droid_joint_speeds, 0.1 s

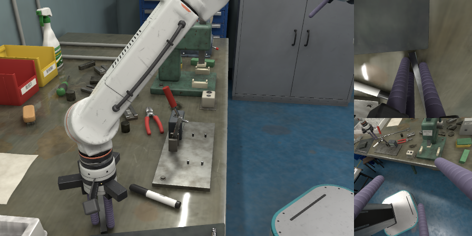R joints 128 76 53 144 103 38 -63, 413 -71 1051, 18 77 -61, 91 10 39, 116. L joints 150 76 -53 60 158 50 70, 193 885 732, 0 0 -100, 38 93 0, 25. Torso joints 735. Camera -333 1085 1283, 70 -53 -49, -60 -80 0

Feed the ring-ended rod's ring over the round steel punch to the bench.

[0.00, -0.01, 0.00, 0.00, 0.00, 0.00, 0.01, 0.00, 0.02, -0.02, -0.03, 0.04, 0.03, -0.03, 0.01, 0.67, -0.001]
